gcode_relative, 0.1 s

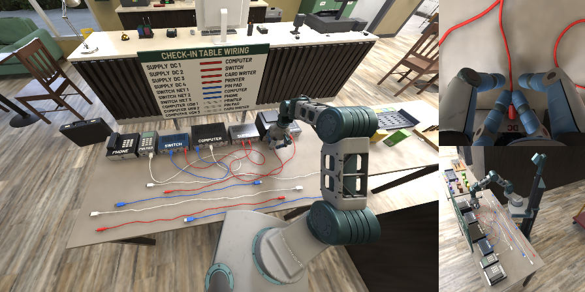R 589 21 34, -2 -1 -100, 34 94 -2, 19, tips 0 -27 158, 27 0 157, 0 11 158, -11 0 158. Base. Head 16 54. Camera 9 183 721, 57 16 -81, 28 -96 0

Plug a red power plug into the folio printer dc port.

G91 G1 X2.0 Y1.6 Z-0.5 A1.2 B-2.3 C0.0 S15.1
M100 (middle) 0.0 -1.0 0.0
M100 (ring) 1.5 0.0 -0.1
